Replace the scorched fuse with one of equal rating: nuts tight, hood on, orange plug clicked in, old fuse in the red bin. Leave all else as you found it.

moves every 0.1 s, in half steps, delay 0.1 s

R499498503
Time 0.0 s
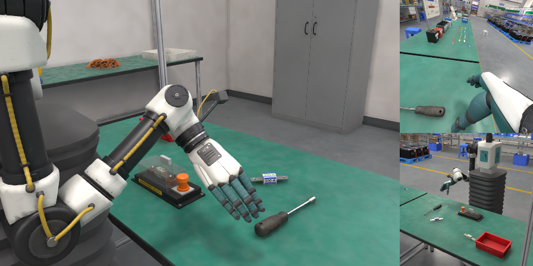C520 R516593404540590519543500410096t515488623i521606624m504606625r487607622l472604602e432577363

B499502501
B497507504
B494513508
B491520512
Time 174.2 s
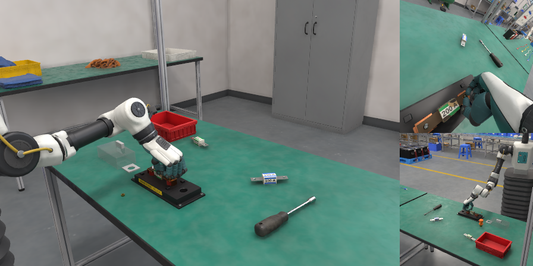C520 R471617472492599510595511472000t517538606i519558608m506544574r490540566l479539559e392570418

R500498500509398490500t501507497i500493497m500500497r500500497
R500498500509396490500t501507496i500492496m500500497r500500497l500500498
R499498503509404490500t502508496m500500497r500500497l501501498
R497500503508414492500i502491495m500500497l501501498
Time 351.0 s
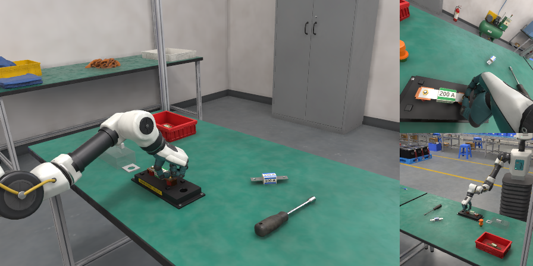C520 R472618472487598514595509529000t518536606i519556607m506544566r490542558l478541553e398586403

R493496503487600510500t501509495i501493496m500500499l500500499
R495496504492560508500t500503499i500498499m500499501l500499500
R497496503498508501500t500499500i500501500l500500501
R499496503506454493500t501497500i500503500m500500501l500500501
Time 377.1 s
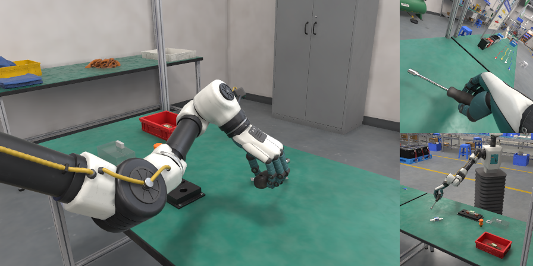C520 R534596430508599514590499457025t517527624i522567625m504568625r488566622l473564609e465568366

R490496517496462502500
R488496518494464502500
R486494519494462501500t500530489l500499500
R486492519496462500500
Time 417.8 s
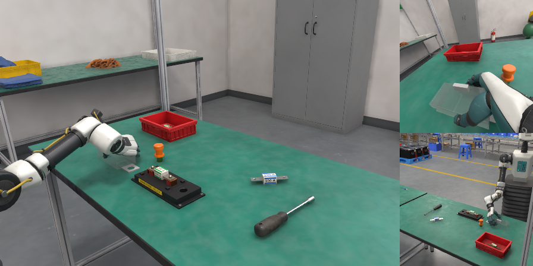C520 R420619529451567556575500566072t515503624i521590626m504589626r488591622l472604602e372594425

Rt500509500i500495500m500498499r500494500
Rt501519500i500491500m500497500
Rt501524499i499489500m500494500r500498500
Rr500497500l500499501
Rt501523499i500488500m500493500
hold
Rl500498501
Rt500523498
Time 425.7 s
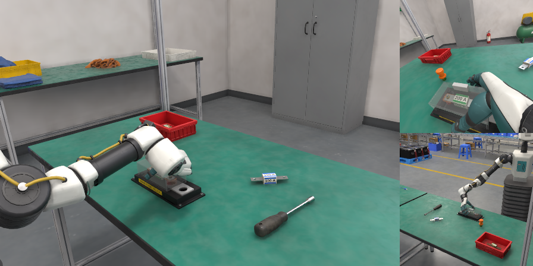C520 R467613479449567554573500569096t515488623i521606624m504607626r487607622l472604602e412576383

hold
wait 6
R499476498
R501452497
R502434504
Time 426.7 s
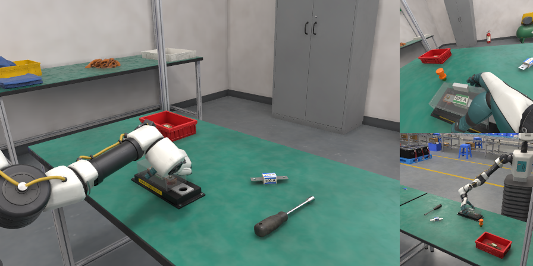C520 R467612479449567554573500569096t515488623i521606624m504607626r487607622l472602603e413576383

R502426514
R501440548503500501500
R501462578503502501500
R498478597501502502500
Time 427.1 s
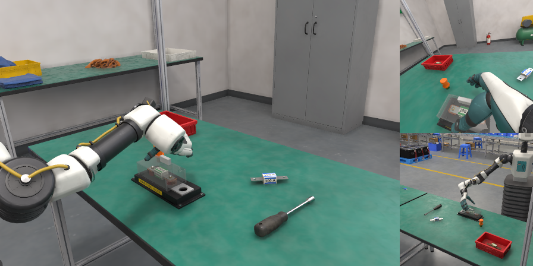C520 R468598483449567554573500568096t515488623i521606624m504607626r487607622l472602603e416573385

R497484601501502502500
R496488593503502501500
R496488578
R497490554
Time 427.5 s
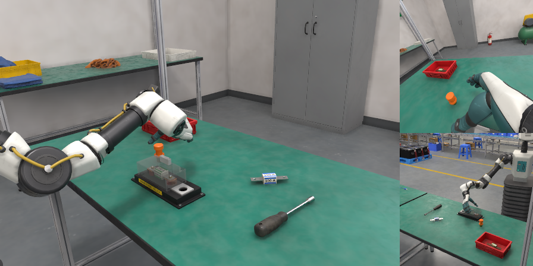C520 R469595504448565556574500568096t515488623i521606624m504607626r487607622l472602603e413576409

R498492531
R497496514
R497496503
hold
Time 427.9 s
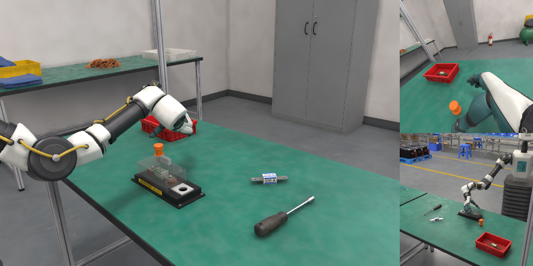C520 R468594512449565556574500568096t515488623i521606624m504607626r487607622l472602603e412574418

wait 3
Ri501500500r500497500
Rr500474500l501490504
Ri502500500m501500499r501444483l504461503
Ri502500500m502500499r502442458l507440481
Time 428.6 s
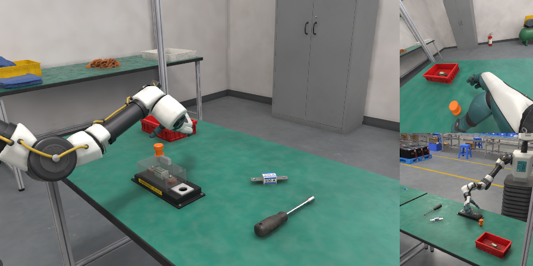C520 R469594512449565556574500567096t515488623i522606624m504607626r487598623l472600604e412574418

Rm502500500r503464451l506451457
Rr502489466l503478459
Rl500498476
Rr500500497l500501494
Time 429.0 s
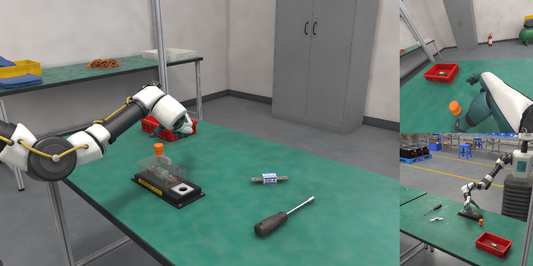C520 R469594512449565556574500567096t515487623i523606624m506607625r490540573l479538569e412574418

Rr500500496l500501496
hold
Rr500500498
Rr500500499
hold
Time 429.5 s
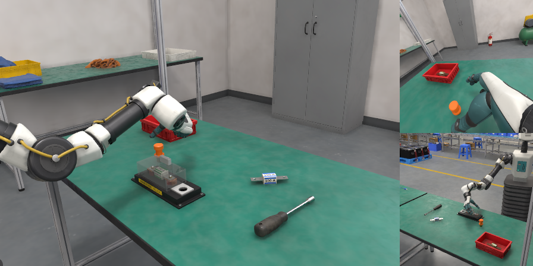C520 R469594512449565556574500567096t515488623i524606624m506606625r490540566l478539559e412574418

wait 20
R487514510t500515502i500488502m500492500
R477534523501500502500t500518502i500483502m500488500
R466556536t500516501i500486501m500488500
R463562542t500512500i500490500m500488500
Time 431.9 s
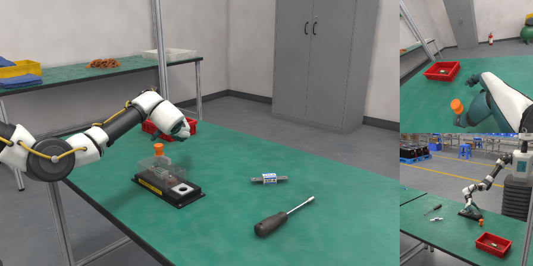C520 R466600516448564557574500567077t515502625i523592626m506597625r490540566l478539559e410575420

R467556536t500506500i500491500m500488500
R474544526t500507500i500491500m500488500
R484532513t500507500i500501500m500499500
R490526507t501519498i500496499m500496499r500501498l501500498
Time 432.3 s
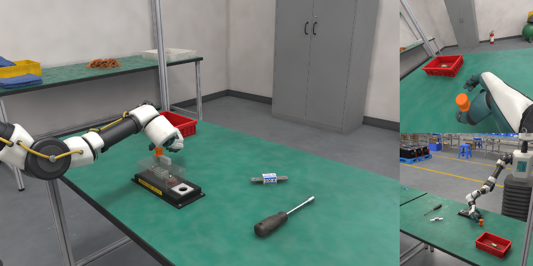C520 R460612523448564556574500567055t515512624i523581626m506582625r490540566l478539559e405577427

R493522505t500503500r500501500l501500500
R494516502t501511498i500489499m500489499r500500498l500500499
R494508501t499491501i500500501m500498501r500500501l500500501
R496500500i500503501
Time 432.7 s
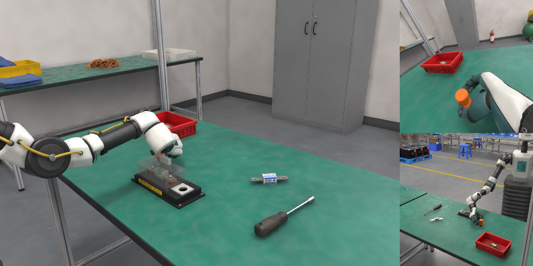C520 R459617524448564557574500567037t516524623i523575625m506576624r490540565l479539558e404577429

hold
Rt500505500i500494500m500495500
Rt500506500i500494500
Rt500506500i500493500m500495500
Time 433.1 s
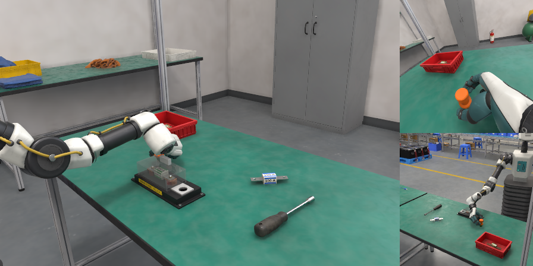C520 R459618524448564557574500567042t515518625i524575626m506576625r490540566l479539559e404577429

Rt500505500i500493500m500495500
Rt500505500i500493500m500495500
Rt500505500i500493500m500495500
Rt500505500i500493500m500499500
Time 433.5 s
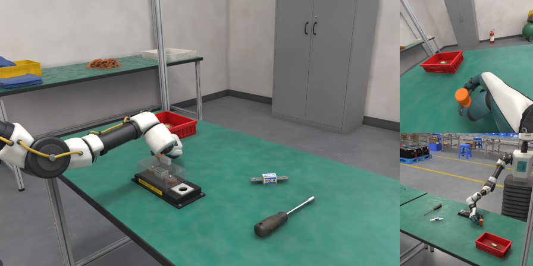C520 R459618524448564557574500567029t515524625i524567626m506570626r490540566l479539559e404577429

Rt500505500i500493500
Rt500503500
Rt501513496i499493497m500493498r500500499l500500499
Rt503526491i498488495m499487496r500500497l500500497
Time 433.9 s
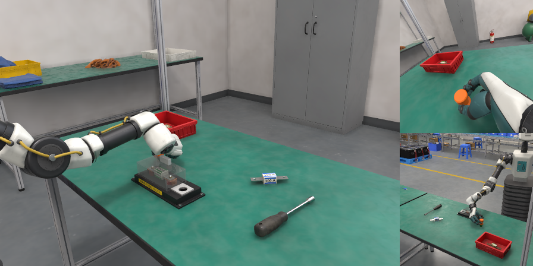C520 R459618524448564557574500567024t515527625i524562627m506569626r490540566l479539559e404577429

Rt504535485i497483492m499483493
Rt504533486i497483493r500500497l501501497
Rt504530488i498484494m500485494r500500497l501501498
Rt503524492i498488496m500489497r500500497l501501498
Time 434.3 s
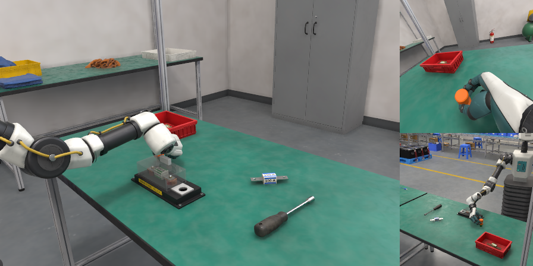C520 R459618524448564557574500567019t515529624i523561625m506567625r490540562l479540556e404577429

Rr500500497l500500498
Rm499489496r500500497l500500498
R497492499i498487496l500500498
R497474499r500501498l500501498
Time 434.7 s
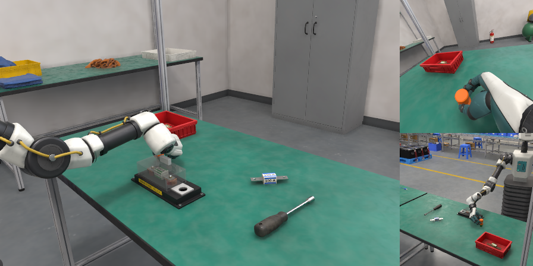C520 R459618524448564557574500567020t515529624i523561626m506567625r490540559l479540553e404577429

R497454499
R499432494
R504414483t503526490i499486495m499489496r499501499l500501499
R509402470t503529488i498485494m499487495
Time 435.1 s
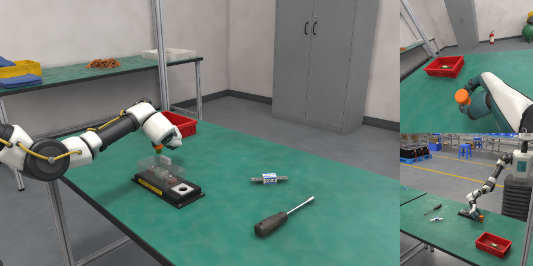C520 R459607523448564557574500567020t515529624i523561626m506566625r491541557l478541552e404578427

R513406460t504532486i498483493m499485494
R523430436t504534486i497483493r500501499
R530458413
R534482401r500501499
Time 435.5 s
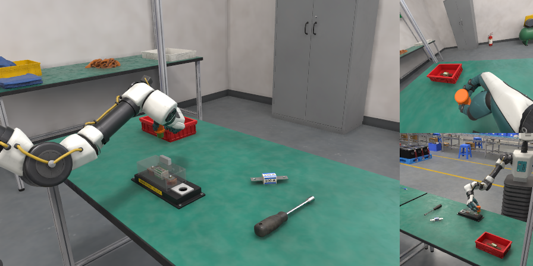C520 R464590512449565557574500567019t515529624i524560625m505566625r490542556l478542551e409577418

R535492398
R536496400
R536496400
R536496400
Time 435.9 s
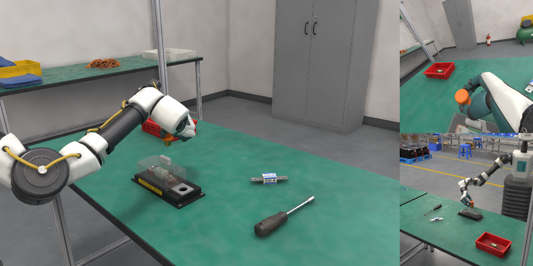C520 R472589489449564557574500567019t514529624i524560625m505566625r490543556l478542551e417573395

R536498400
R534508405
R532520412
R521534441
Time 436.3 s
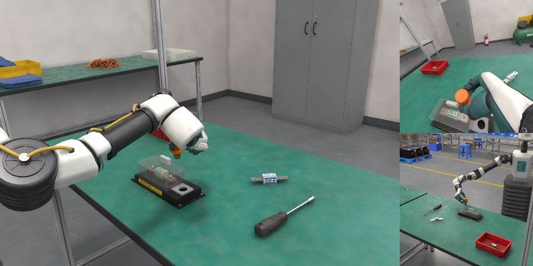C520 R480591468449564557574500567019t514529624i524560625m505566625r490543556l478542551e422562376

R510546467
R500550489
R497548497
R496540500
